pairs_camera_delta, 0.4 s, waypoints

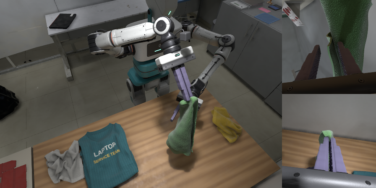R 169 10 587, 35 93 10, -90 36 -23, 3. L 179 135 803, -55 71 -45, 84 42 -35, 42. Base. Camera 1835, -3 -62 -78

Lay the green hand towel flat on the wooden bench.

R: position x=+0 y=+0 z=+0 rotation rx=+0.0 ry=+0.1 rz=+0.0 grip=-3 | L: position x=+0 y=+0 z=-1 rotation rx=-0.2 ry=+0.4 rz=-0.3 grip=-22
